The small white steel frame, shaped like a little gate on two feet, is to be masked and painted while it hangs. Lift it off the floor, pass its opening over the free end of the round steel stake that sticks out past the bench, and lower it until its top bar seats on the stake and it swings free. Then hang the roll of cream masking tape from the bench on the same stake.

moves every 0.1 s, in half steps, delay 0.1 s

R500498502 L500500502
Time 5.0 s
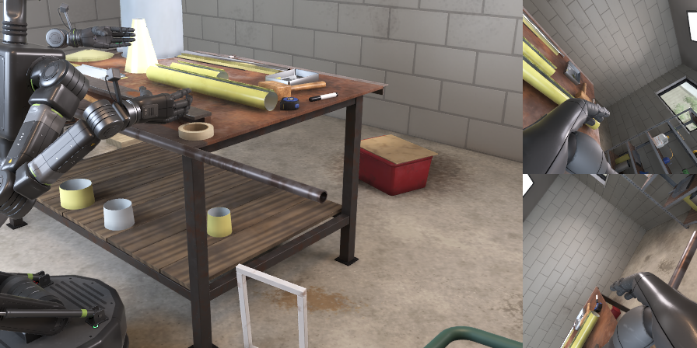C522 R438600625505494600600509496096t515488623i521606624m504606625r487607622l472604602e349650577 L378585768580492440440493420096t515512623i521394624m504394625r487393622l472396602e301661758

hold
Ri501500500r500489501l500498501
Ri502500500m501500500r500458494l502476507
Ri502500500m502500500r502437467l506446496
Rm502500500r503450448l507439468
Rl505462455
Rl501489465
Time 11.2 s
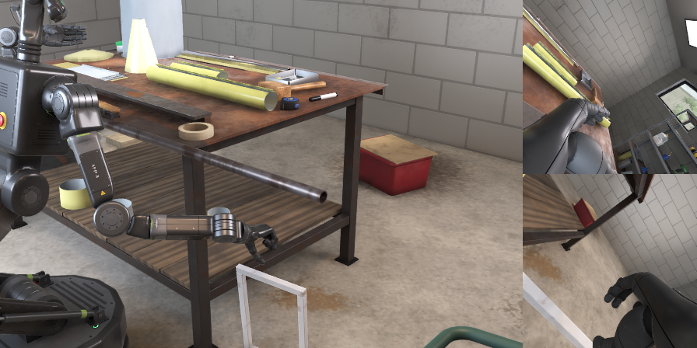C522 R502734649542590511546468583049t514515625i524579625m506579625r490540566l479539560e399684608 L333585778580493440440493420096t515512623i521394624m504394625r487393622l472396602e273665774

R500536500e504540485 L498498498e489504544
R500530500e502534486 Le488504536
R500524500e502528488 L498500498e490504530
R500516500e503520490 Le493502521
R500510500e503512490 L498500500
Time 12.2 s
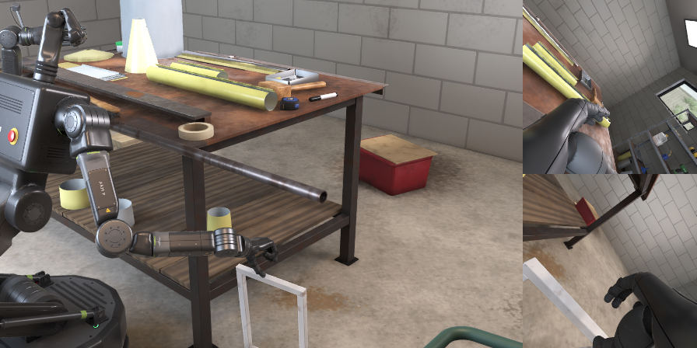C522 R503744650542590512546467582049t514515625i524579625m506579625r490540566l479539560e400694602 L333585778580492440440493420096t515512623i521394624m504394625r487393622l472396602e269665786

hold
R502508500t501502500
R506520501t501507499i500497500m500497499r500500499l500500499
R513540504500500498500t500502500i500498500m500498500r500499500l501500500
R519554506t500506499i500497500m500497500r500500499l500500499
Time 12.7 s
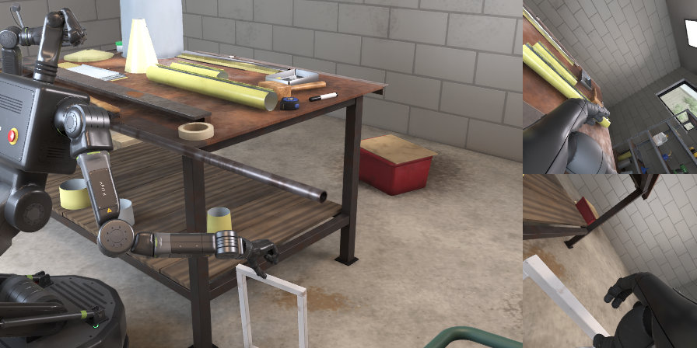C522 R504747650542590512546467582044t515519624i524578625m506577625r490540566l479539559e401695604 L333585778580492440440493420096t515512623i521394624m504394625r487393622l472396602e269666786

R523562507t501517497i499491499m500491499r500500498l500500498
R525562507t500504500i500496500m500496500r500501500l500500501
R525556505t500501501i500496500m500496500r500500501l500500501
R523548505t499497502i501497501m500496501
R517534504
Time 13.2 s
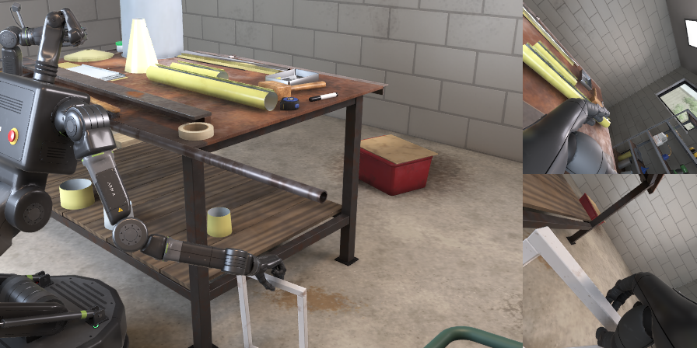C522 R509761652542590512546467583030t515526624i523571625m506571625r490540566l478539559e408698615 L333585778580492440440493420096t515512623i521394624m504394625r487393622l472396602e269666786

R508520503t500505499i500498500m500498500
R502508502t500501500i500498500m500499500
Rt500499500
Rt500498500
R500498498t500503500i500497500m500497500
Rt500505500i500494500m500495500
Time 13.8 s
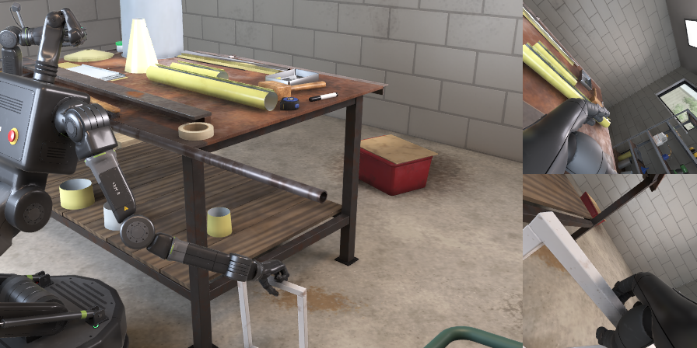C522 R511765652543590512546467583026t515527624i524567626m506567625r490540566l478539559e412698620 L333585778580492440440493420096t515512623i521394624m504394625r487393622l472396602e269666786

Rt500505500i500494500m500495500
Rt500505500i500494500m500495500
Rt500504500i500494500m500495500
Rt500504500i500494500m500495500
Rt500504500i500497500m500495500
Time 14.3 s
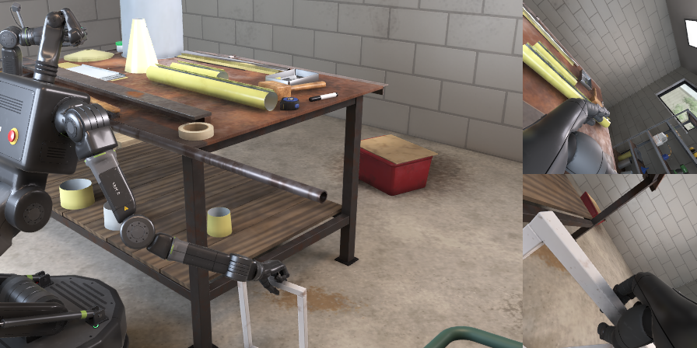C522 R511766652543590512546467583010t515534624i524559626m506559626r490540566l478539559e412698620 L333585778580492440440493420096t515512623i521394624m504394625r487393622l472396602e269666786

Rt500505500i499499499m500495500
Rt500505500i499499499m500495500
Rt500505500m500495500 L498498498
Rt501507497i499494498m500497498
Rt502521491i498486495m499491494r500500498l501500498
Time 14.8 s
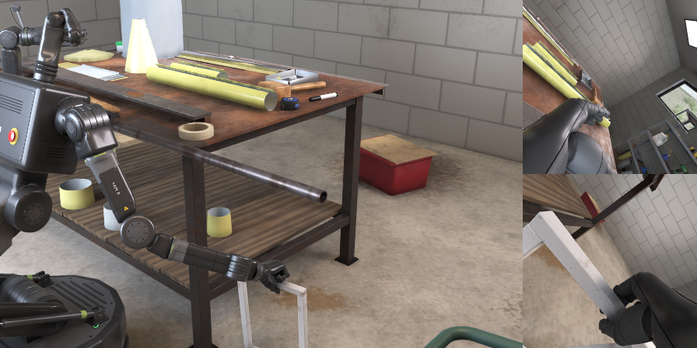C522 R511766652543590512546467583002t515539625i524558626m506553626r490540566l478539559e412698620 L333585778580492440440493420096t515512623i521394624m504394625r487393622l472396602e269666786

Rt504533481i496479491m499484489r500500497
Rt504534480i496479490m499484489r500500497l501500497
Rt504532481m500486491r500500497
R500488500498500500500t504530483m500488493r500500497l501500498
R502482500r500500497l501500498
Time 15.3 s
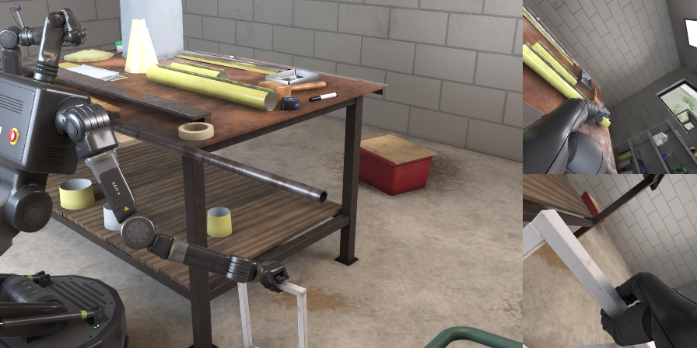C522 R511767652542590512546467582000t515545622i520555624m505549622r490540563l479539556e412698620 L334585778580492440440493420096t515512623i521394624m504394625r487393622l472396602e269666786

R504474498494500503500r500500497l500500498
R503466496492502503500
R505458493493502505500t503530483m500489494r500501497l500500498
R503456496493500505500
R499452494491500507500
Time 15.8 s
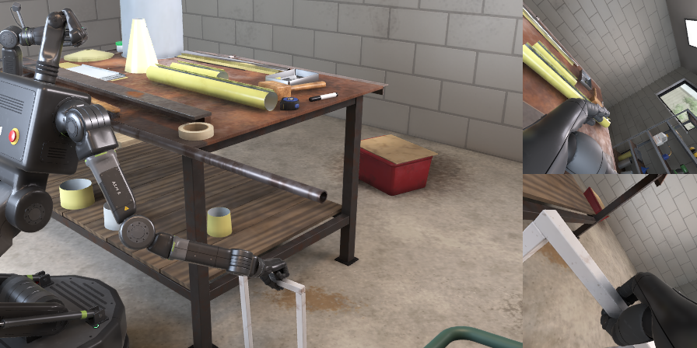C522 R512763651539592507548473584000t517545622i520555624m505547622r491540558l479539553e412696615 L334585778580493440440493420096t515512623i521394624m504394625r487393622l472396602e269666786

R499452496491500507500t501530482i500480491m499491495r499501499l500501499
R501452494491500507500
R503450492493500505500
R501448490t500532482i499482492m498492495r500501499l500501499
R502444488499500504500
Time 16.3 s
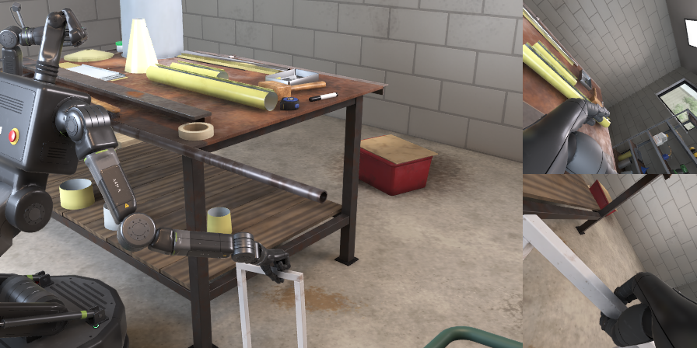C522 R512755650535594500549482585000t517543622i521553624m507547622r490542557l478540552e414693609 L334585778580493440440493420096t515512623i521394624m504394625r487393622l472396602e269666786

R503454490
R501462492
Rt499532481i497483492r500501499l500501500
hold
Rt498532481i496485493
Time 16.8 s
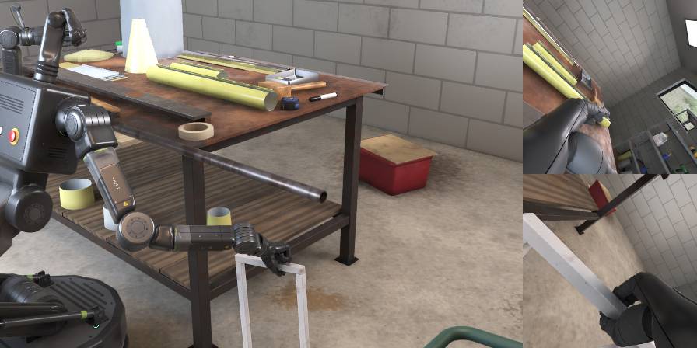C522 R513748648535594499549483586000t517543623i524553624m505547622r490543556l478541551e414690605 L334585778580493440440493420096t515512623i521394624m504394625r487393622l472396602e269666786

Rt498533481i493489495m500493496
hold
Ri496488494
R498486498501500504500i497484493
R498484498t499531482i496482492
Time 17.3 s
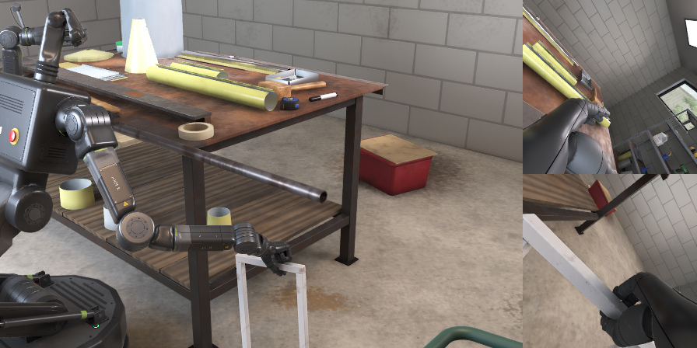C522 R513748647535594499549483586000t517544622i524555624m504547622r490544556l478542551e414690605 L334585778580493440440493420096t515512623i521394624m504394625r487393622l472396602e269666786

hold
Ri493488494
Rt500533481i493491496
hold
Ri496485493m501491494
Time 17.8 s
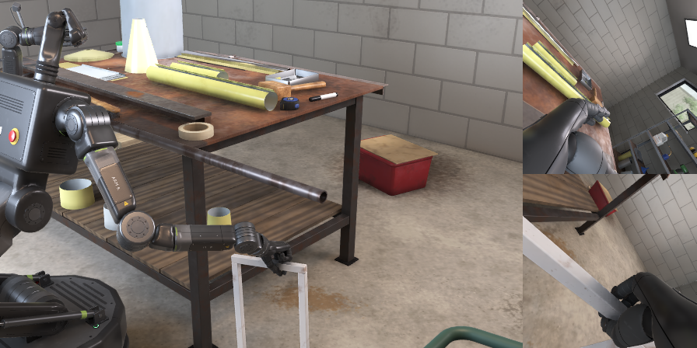C522 R513748647534594500548483586000t515543622i524553624m504548623r490544557l478542551e414690605 L334585778580493440440493420096t515512623i521394624m504394625r487393622l472396602e269666786

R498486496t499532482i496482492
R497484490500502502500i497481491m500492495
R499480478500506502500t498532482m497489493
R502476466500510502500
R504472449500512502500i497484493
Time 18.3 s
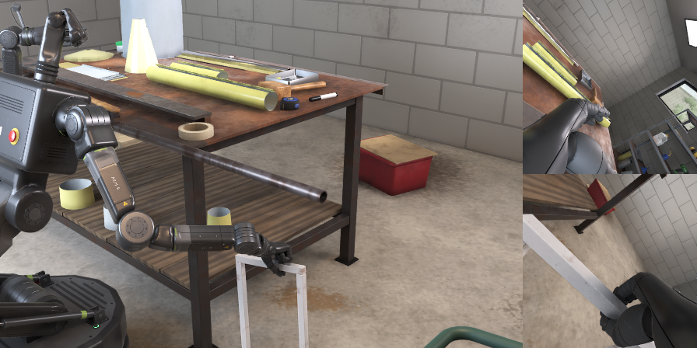C522 R513747645534594499551483584000t516542623i523553624m507547622r490544556l478542551e413689603 L334585778580493440440493420096t515512623i521394624m504394625r487393622l472396602e269666786

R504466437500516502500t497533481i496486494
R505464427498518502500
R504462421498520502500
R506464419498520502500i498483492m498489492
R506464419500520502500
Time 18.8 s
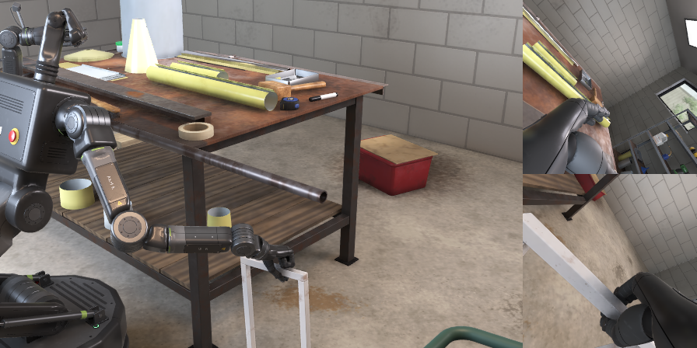C522 R515743630533594494561483577000t516542623i520554624m507547622r490544556l478542551e411687598 L334585778580493440440493420096t515512623i521394624m504394625r487393622l472396602e269666786

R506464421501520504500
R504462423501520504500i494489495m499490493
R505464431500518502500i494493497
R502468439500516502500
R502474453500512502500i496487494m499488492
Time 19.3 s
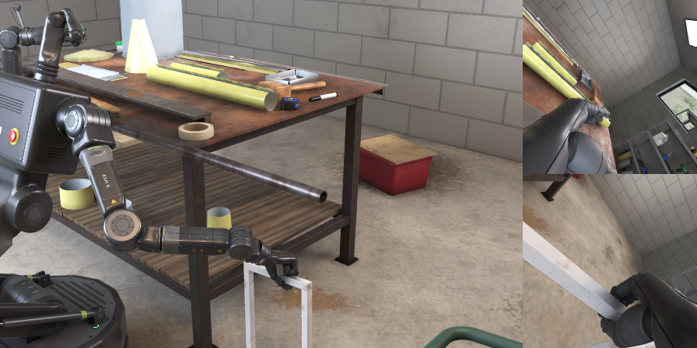C522 R517737611531594489573483566000t515542623i525552624m506547622r490544557l478542551e409683592 L334585778580493440440493420096t515512623i521394624m504394625r487393622l472396602e269666786

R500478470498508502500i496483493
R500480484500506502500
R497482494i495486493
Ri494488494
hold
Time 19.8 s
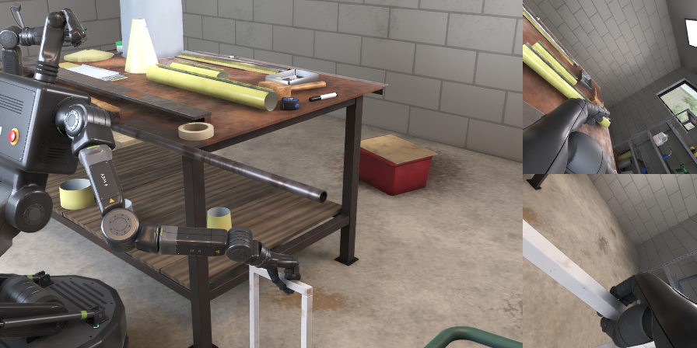C522 R517735603531594487578483561000t515542623i526552623m506547622r490544557l478542551e409682591 L334585778580493440440493420096t515512623i521394624m504394625r487393622l472396602e269666786

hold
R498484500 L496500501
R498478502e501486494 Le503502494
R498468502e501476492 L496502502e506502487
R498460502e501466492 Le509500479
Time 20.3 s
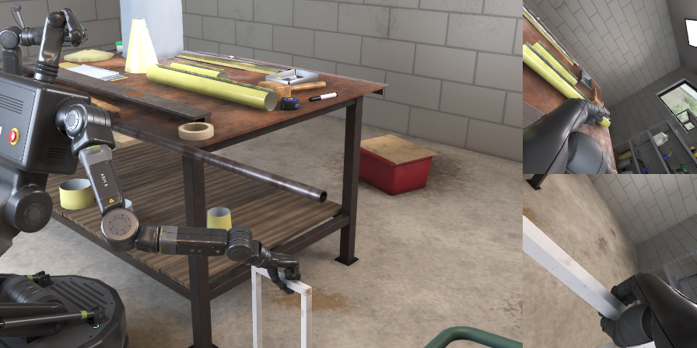C522 R518735603531594487578483561000t515542623i525553624m506547622r490544556l478542551e409681591 L334585778580493440440493420096t515512623i521394624m504394625r487393622l472396602e269666785

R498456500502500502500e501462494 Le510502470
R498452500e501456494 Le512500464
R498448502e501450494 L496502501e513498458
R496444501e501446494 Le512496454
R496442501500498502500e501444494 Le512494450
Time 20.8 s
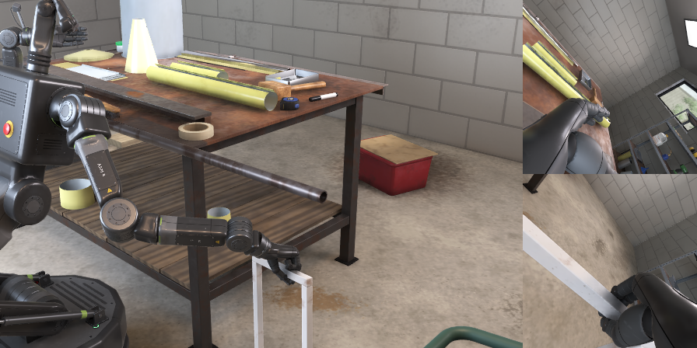C522 R518727604531594488578482561000t515542623i525553624m506547622r490544556l478542551e409673590 L334585778580492440440493420096t515512623i521394624m504394625r487393622l472396602e272666778

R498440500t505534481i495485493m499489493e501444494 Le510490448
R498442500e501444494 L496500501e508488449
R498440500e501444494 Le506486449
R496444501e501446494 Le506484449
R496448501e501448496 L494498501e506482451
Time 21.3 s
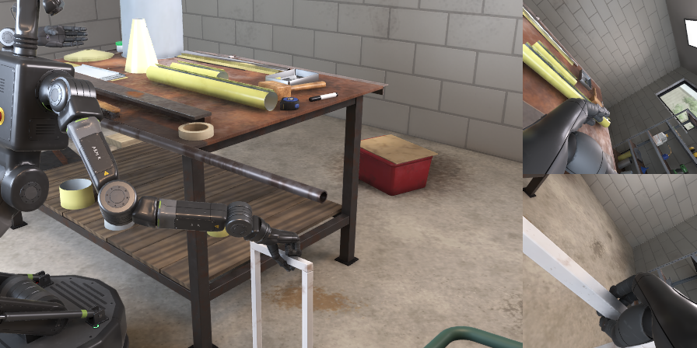C522 R518715604532594488577482561000t517542623i528552623m506547622r490544556l478542551e409658589 L334585778580492440440493421096t515512623i521394624m504394625r487393622l472396602e275663763

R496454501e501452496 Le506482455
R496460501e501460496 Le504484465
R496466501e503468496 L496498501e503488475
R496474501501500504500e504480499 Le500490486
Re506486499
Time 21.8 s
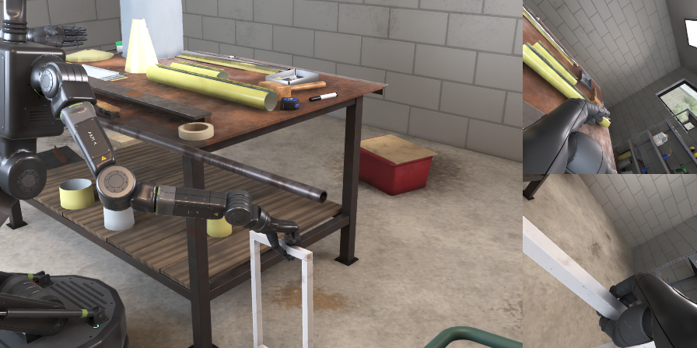C522 R517709603531594488577482561000t517542623i528552623m506547622r490544556l478542551e409651589 L334585778580492440440493420096t515512623i521394624m504394625r487393622l472396602e276661756

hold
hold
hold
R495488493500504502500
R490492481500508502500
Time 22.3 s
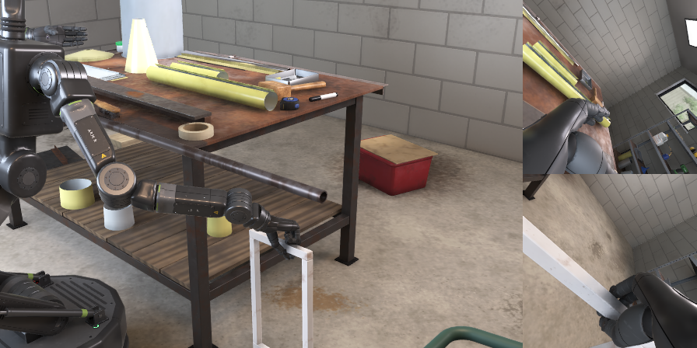C522 R517708603531594487577483561000t517542623i528552623m506547622r490544556l478542551e410650589 L334585778580493440440493420096t515512623i521394624m504394625r487393622l472396602e276660755

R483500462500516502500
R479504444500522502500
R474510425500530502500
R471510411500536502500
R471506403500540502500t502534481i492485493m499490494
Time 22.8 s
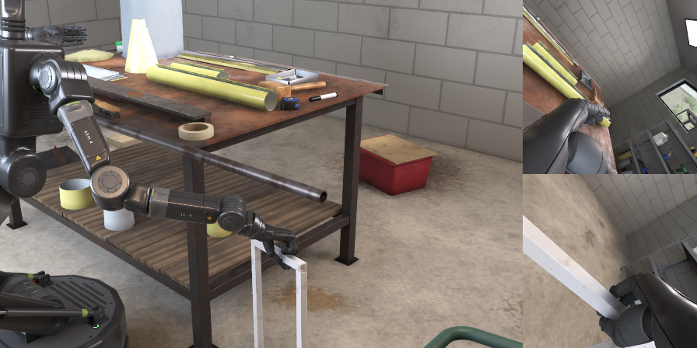C522 R513712591528594482587483547000t517542623i528552623m506547622r490544556l478542551e404651587 L334585778580493440440493420096t515512623i521394624m504394625r487393622l472396602e276660755

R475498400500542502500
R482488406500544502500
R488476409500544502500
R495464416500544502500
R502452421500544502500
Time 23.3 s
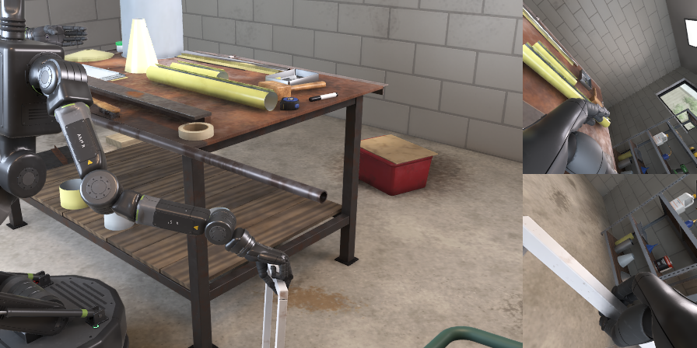C522 R509714569521594474597483517000t517542623i524554624m506547622r490544556l478542551e401653587 L334585777580493440440493420096t515512623i521394624m504394625r487393622l472396602e276660755

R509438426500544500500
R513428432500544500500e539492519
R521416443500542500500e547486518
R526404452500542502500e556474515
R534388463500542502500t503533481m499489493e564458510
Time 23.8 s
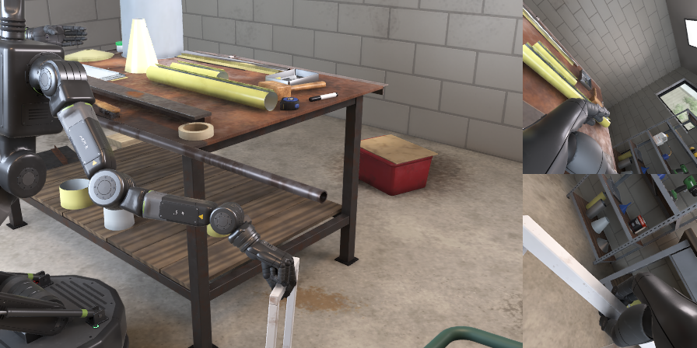C522 R511704550510594468597483481000t517542623i524554624m506547622r490544556l478542551e407653591 L334585777580493440440493420096t515512623i521394624m504394625r487393622l472396602e275660755

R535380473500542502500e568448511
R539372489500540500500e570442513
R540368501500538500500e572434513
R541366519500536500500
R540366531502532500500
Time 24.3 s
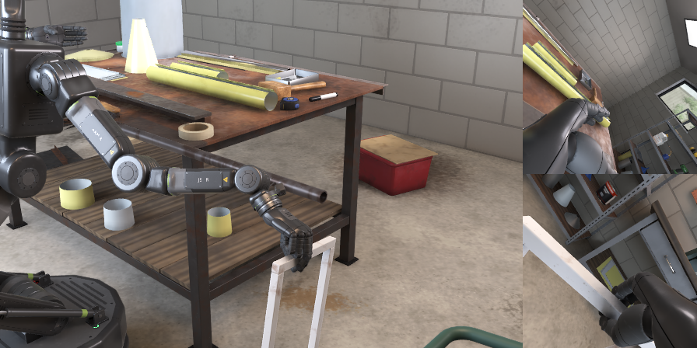C522 R520677545498594466583483448000t518542623i524554624m505547622r490544556l478542551e426639595 L334585777580493440440493420096t515512623i521394624m504394625r487393622l472396602e275660755

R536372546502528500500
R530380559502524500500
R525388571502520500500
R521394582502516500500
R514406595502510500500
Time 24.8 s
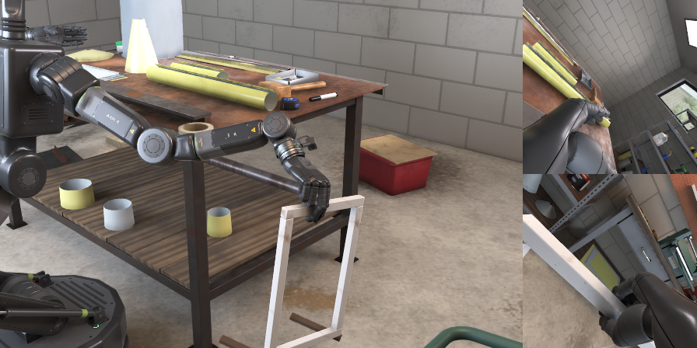C522 R528652558490594467570483431000t518543623i524554624m505547622r490544556l478542551e439625603 L334585778580493440440493420096t515512623i521394624m504394625r487393622l472396602e275660755

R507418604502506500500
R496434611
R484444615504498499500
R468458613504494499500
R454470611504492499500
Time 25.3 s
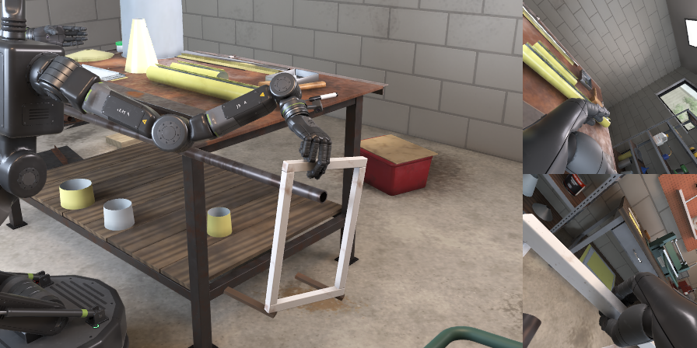C522 R529638580489594466567482428000t518543623i524554624m505547622r490544556l478542551e443624612 L334585778580493440440493420096t515512623i521394624m504394625r487393622l472396602e275660755

R439484607504492501500
R426494600504494501500
R417504589504494501500
R412510582502494502500
R412514570502494502500e456570534
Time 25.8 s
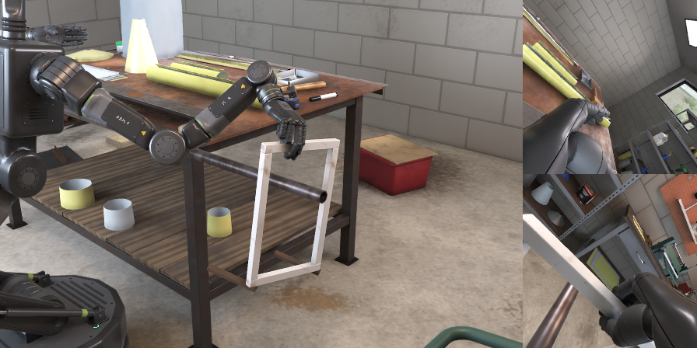C522 R514637605491594467571482432000t518543623i524554624m505547622r490544556l478542551e438637617 L334585778580493440440493420096t515512623i521394624m504394625r487393622l472396602e275660755

R417514561e453572556
R422514552e452568567
R431512545502500502500e454556564
R438512538e455548560
R446510533502498502500e456542554
